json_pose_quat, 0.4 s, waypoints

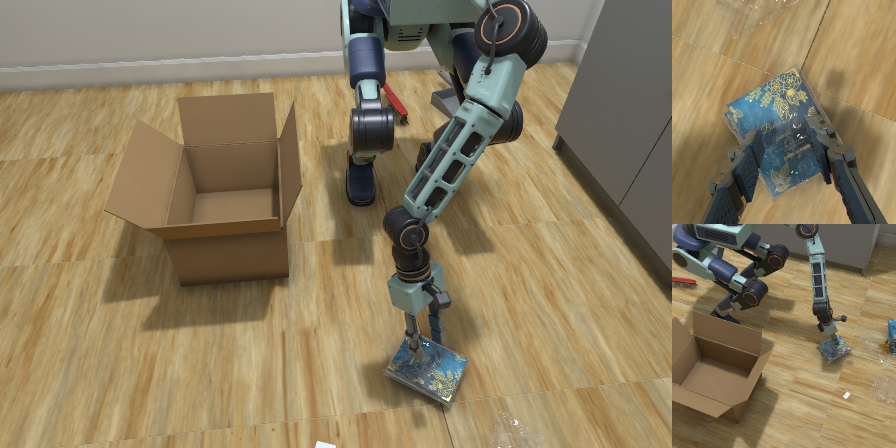R 580 -82 118, 28 21 -94, 60 -80 0, 46. Camera 1048 -328 951, -71 8 -70, 11 99 0
{"arm": {"position": [0.580, -0.082, 0.118], "rotation": [0.057, -0.934, -0.310, -0.169], "gripper": 0.046}}

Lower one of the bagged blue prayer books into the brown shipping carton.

{"arm": {"position": [0.586, -0.070, 0.063], "rotation": [0.058, -0.929, -0.322, -0.171]}}
